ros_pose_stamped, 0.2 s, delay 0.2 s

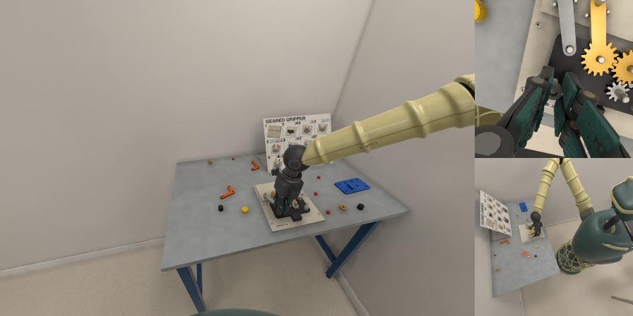R 551 -153 64, -2 7 -100, 26 -96 -7, 13. Base. Camera 138 3 577, 82 3 -57, 4 -100 0
pose: {position: {x: 0.5513, y: -0.1532, z: 0.0642}, orientation: {x: -0.991, y: -0.132, z: 0.003, w: 0.037}}
gripper: {position: 0.0130}
base: {forward: 0.0000, left: 0.0000, turn_left: 0.000}

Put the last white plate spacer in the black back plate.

pose: {position: {x: 0.5520, y: -0.1533, z: 0.0412}, orientation: {x: -0.991, y: -0.131, z: 0.003, w: 0.036}}
gripper: {position: 0.0002}
base: {forward: 0.0001, left: 0.0000, turn_left: 0.000}
